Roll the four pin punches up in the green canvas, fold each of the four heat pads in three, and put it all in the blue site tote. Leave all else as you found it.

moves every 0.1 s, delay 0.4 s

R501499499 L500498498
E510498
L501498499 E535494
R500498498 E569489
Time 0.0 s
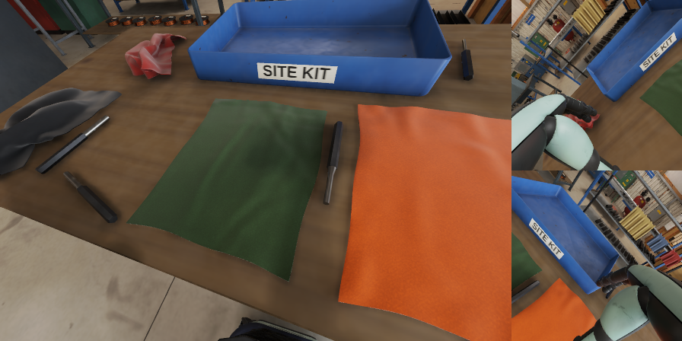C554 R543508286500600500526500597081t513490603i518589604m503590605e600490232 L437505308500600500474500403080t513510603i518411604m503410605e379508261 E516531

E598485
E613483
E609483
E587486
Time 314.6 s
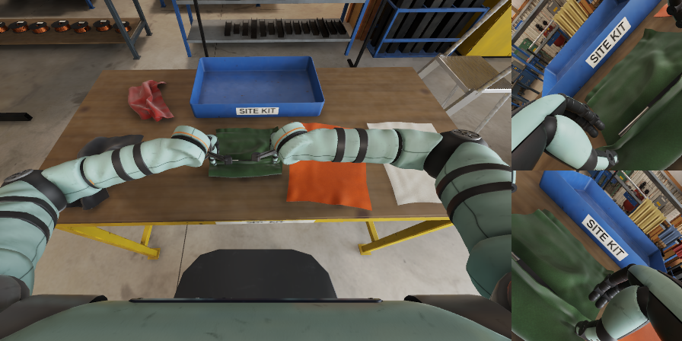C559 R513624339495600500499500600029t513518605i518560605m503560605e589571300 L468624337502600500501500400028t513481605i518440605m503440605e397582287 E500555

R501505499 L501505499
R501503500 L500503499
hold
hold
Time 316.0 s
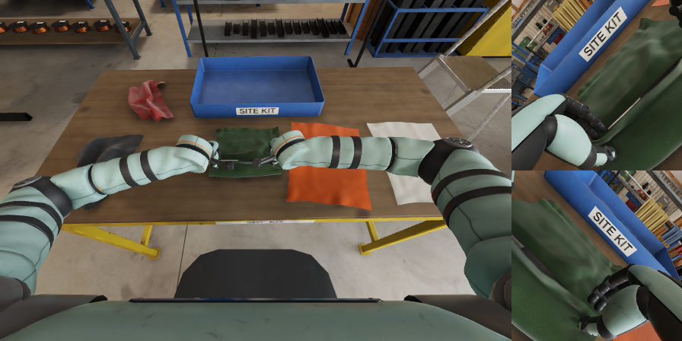C559 R514630340495600500498500600017t513525605i518555605m503554606e589575299 L468631337502600500502500400018t513476605i518444605m504445606e398585285 E500555

Rt500506499i500495500m500494499 Lt500494500i500505500m500506500
Rt500507499i500495500m500494499 Lt500494500i500505500m500506500
Rt500507500i500494500m500494500 Lt500494500i500505500m500506500
Ri500494499 Lt500494499i500506499m500506499
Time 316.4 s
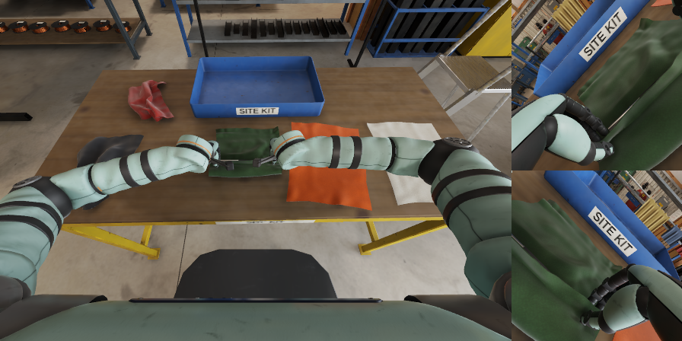C559 R514630340495600500498500600004t513531605i518549605m503547606e589575299 L468631337502600500502500400006t513470605i518450605m504452606e398585285 E500555

Rt500504499i500493498m500495499 Lt500492499i500506499
Rt501511497 Lt500495499i500507498
Rt502524491i498486494m501492495 Li500504499
Rt504535483i497480490m502489493 Lt501482494i498511496m501507497
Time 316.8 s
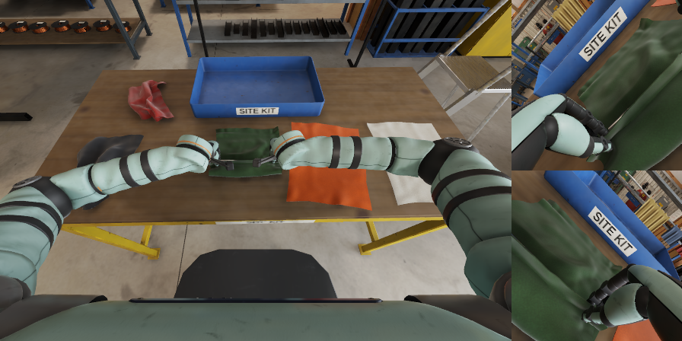C559 R514630340495600500498500600000t512534606i518546606m503542606e589575299 L468631337502600500502500400000t513467606i518455606m503458607e398585285 E500555

Rt505538480i498478488m502488492 Lt502470487i497518491m501510494
Rt506537481 Lt504463481i496523488m502513492
Li497523488
hold
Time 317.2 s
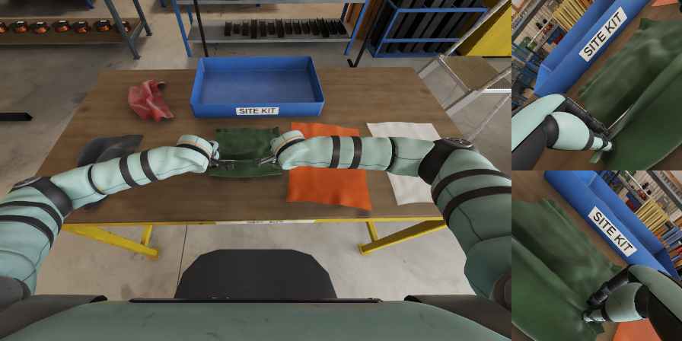C559 R514630340495600500498500600000t512535606i516544606m502541606e589575299 L468631337502600500502500400000t514466606i519456606m503460606e398585285 E500555

hold
Lm502511493
hold
hold
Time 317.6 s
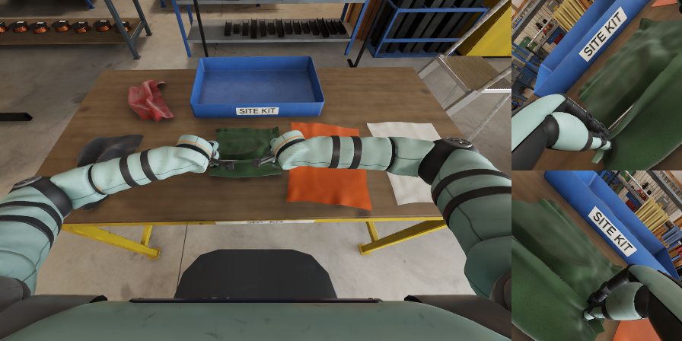C559 R514630340495600500498500600000t513536605i518544606m504541606e589575299 L468631337502600500502500400000t513465606i519457606m503462606e398585285 E500555

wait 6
R500494497498500500500 L500494498498500500500
R500490495497500500500 L500490497497500500500
R501486494497500500500 L500486496496500500500
R501484492495500500500e502487505 L500484495495501500500
R500484490494500500500 L500484494494501500500
R501486489493500500500 L499486492493501500500
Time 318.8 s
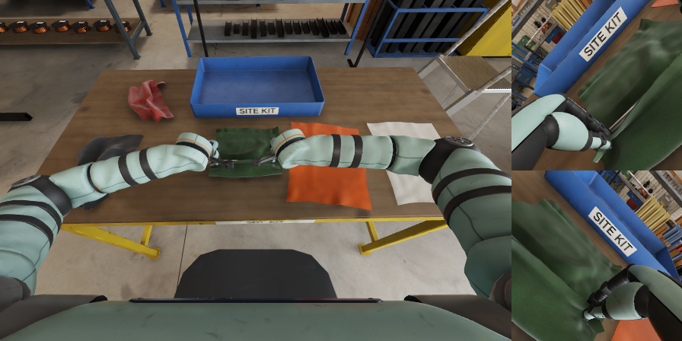C559 R514629339495600498498502600000t513536605i518544606m504541606e589574299 L468629337502600498502498400000t513465606i519456606m503462605e398585285 E500555

R501488489492500500500 L499487491493500500500
R501490488492500499500 L500489489492500500500
R501490486491500500500 L500491486490500500500
R501492484490500500500 L499492485490500500500
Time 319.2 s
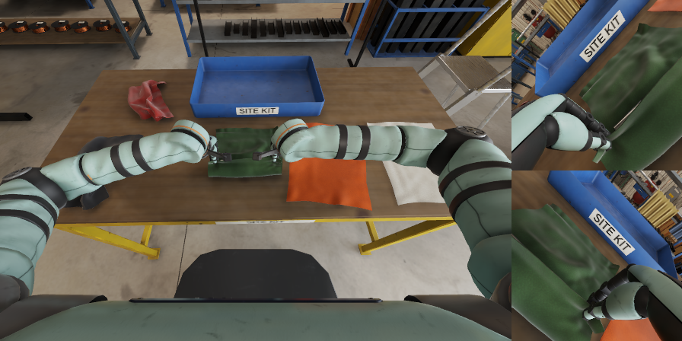C559 R514623335495599491498509600000t513537605i518544606m504541606e590570300 L467623335502600490501490400000t513465606i519457606m503462605e397581288 E500555

R501494484489499500500 L499494484490500500500
R501497485489499500500 L499497484489500500500
R501501485489499500500 L499501484489501500500
R501504484489499500500 L500504485489501500500
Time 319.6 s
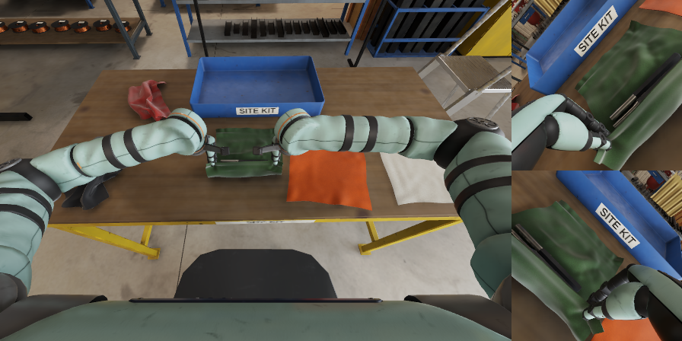C559 R514619329495597478498522597000t513537605i518544606m504541606e590565301 L467619329502597477500477403000t513465606i519457606m503462605e396577290 E500555

R501506485489500500500 L500506486489500500500
R502508486489500499500 L499507486489500500500
R501509487489499499500 L499509487489500500500
R501511489489499500500 L500511489489500500500
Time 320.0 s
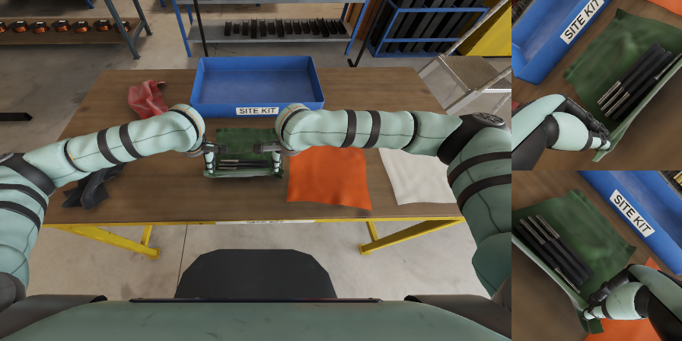C559 R514619322495592462497538592000t513537605i518544606m504541606e591563302 L467619322502593462499462407000t513464606i519457606m503462605e396574291 E500555

R501513490490500500500 L500513490489500500500
R501514491491500500500 L500514491490500500500
R501513493492499500500 L499513493492500500500
R502512495493499500500 L499512495494500500500
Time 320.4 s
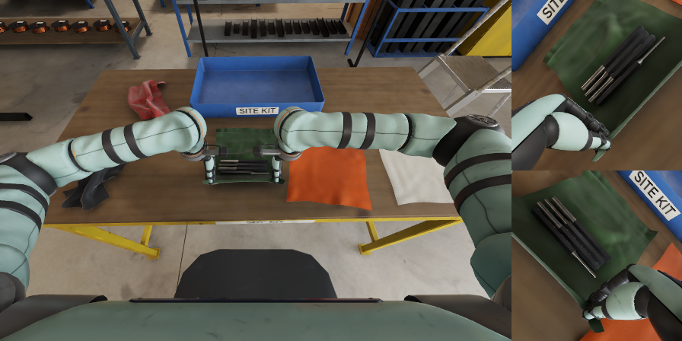C559 R514623316496585447497553585000t513537605i518544606m504541606e590564302 L467623316502585447500447415000t513464606i519457606m503462605e396574291 E500555

R501509497495500500500 L500509496495500500500
R501506497497500500500 L500506497497500500500
R501503498i497478489 L499503498
hold
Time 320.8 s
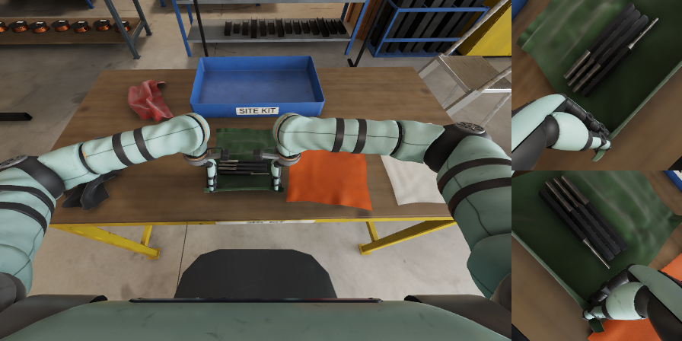C559 R514629312496577436496564577000t513537605i518544606m504541606e588568301 L467629312502577436499436423000t513464606i519457606m503462605e397577291 E500555

hold
hold
hold
hold
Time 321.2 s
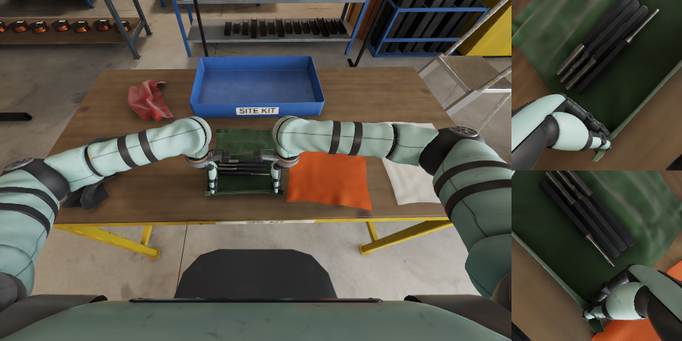C559 R514631312496574433496567574000t513537605i518544606m504541606e587570301 L467631311502574433499433426000t513464606i519457606m503462605e398578290 E500555

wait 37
R502496501 L499496502
R502492504 L499492504500501501500
R501489506 L499489506
R501487509500501500500 L499487509
R501487511 L499486511501500500500
R501487511501500499500 L500486511
R501487511 L500487512501500500500
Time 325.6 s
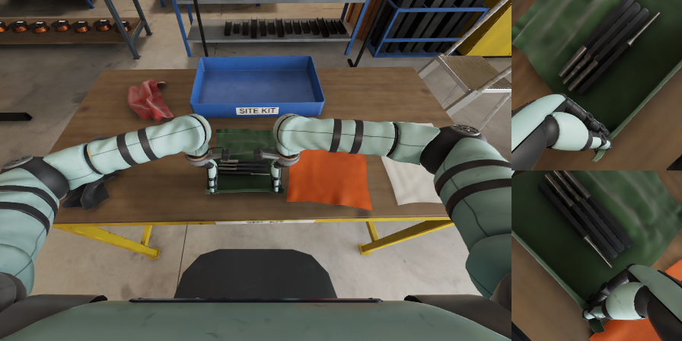C559 R514629313496574433496567574000t513537605i518544606m504541606e588569301 L467629313501574433499433426000t513464606i519457606m503462605e399577291 E500555

R501488513502500500500 L499488513502500500500
R500490514 L499490514
R501492514 L500492514
R501494515502500500500 L500494515502500501500
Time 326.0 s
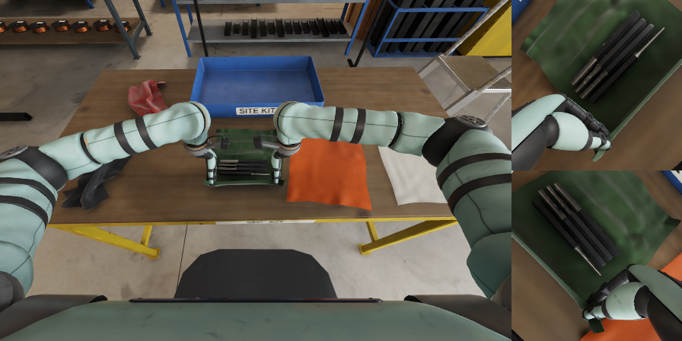C559 R514624317496574433497567574000t513537605i518544606m504541606e587565303 L467624317501574433499433426000t513464606i519457606m503462605e400573294 E500555

R501496516 L500496515e508502503
R501498516502500500500e493504501 L500498516502500500500
R500500516503500500500 L499500516502500500500
R500504515 L499503515503500500500
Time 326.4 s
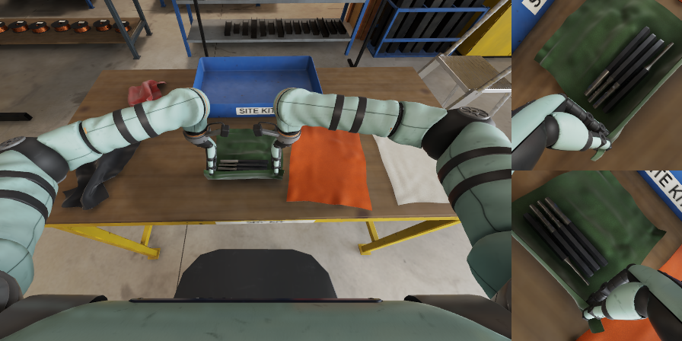C559 R514620323496575434496566575000t513537605i518544606m504541606e585562305 L467620324501575434499434425000t513464606i519457606m503462605e401570297 E500555

R501505515503500500500 L500505515503500500500
R501507514503501500500 L500507514503500500500
R501509512503501500500 L500509512504500500500
R501511511504500500500 L500511510504500500500
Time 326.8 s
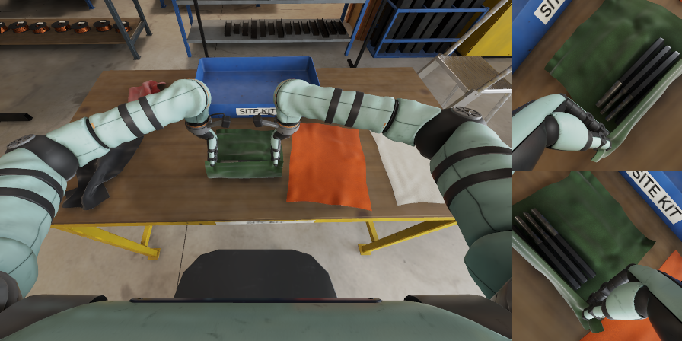C559 R514620331496577436496564577000t513537605i518544606m504541606e583563305 L467620331501576436499436424000t513464606i519457606m503462605e405571298 E500555

R500512509504500500500 L500512509503500500500
R500511507503500500500 L500511507503500501500
R501509505502500500500 L499510505
R501507503502500500500 L500507503502500500500
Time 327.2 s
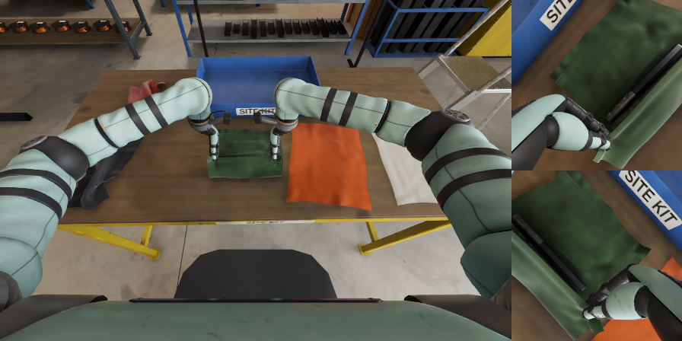C559 R514623337496579438497562579000t513537605i518544606m504541606e580565305 L467623337501579439499439421000t513464606i519457606m503462605e407573299 E500555

R500505501 L500504501
R500502500 L500502500
hold
hold
